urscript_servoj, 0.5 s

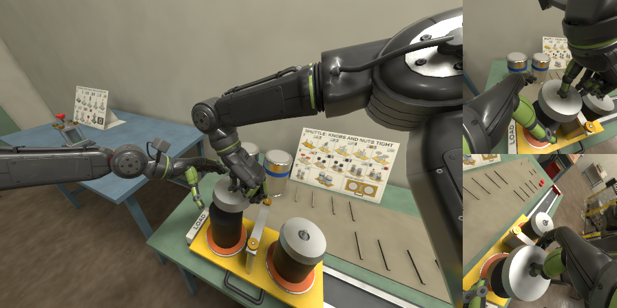R joints 132 0 -124 85 140 -100 172, 394 -29 299, -5 13 -99, -37 -92 -10, 34, tips 15 22 124, 24 71 125, 6 72 126, -10 43 56, -22 42 51. L joints 122 52 -124 120 118 -18 40, 427 51 291, -26 -66 -71, -92 39 -3, 96, tips 15 24 116, 21 -117 116, 4 -118 118, -12 -119 114, -28 -116 94. Torso joints 401. Base. Head 0 34. Camera 114 7 622, 82 0 -57, 0 -100 0
servoj([2.3032, -0.0085, -2.1575, 1.4838, 2.4407, -1.7511, 3.0079]) # right
rq_move(164) # right
set_thumb([0.015, 0.022, 0.124]) # right
set_index([0.024, 0.071, 0.125]) # right
set_middle([0.006, 0.072, 0.126]) # right
set_ring([-0.010, 0.043, 0.056]) # right
set_little([-0.022, 0.042, 0.051]) # right
servoj([2.1239, 0.9118, -2.1609, 2.0865, 2.0585, -0.3189, 0.6994]) # left
rq_move(0) # left
set_thumb([0.015, 0.024, 0.116]) # left
set_index([0.021, -0.117, 0.116]) # left
set_middle([0.004, -0.118, 0.118]) # left
set_ring([-0.012, -0.119, 0.114]) # left
set_little([-0.028, -0.116, 0.094]) # left
set_torso([0.401])
set_base([0.000, 0.000, 0.0000])
set_head([0.0014, 0.5999])

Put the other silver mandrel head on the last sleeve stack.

servoj([2.3056, -0.0072, -2.1547, 1.4825, 2.4417, -1.7512, 3.0073]) # right
rq_move(203) # right
set_thumb([0.018, 0.058, 0.111]) # right
set_index([0.021, 0.052, 0.119]) # right
set_middle([0.006, 0.053, 0.118]) # right
set_ring([-0.010, 0.042, 0.056]) # right
set_little([-0.021, 0.042, 0.051]) # right
servoj([2.1217, 0.9152, -2.1590, 2.0859, 2.0603, -0.3207, 0.6943]) # left
set_thumb([0.015, 0.025, 0.116]) # left
set_index([0.022, -0.118, 0.117]) # left
set_ring([-0.013, -0.119, 0.114]) # left
set_base([0.006, 0.017, -0.0002])
set_head([0.0029, 0.6003])
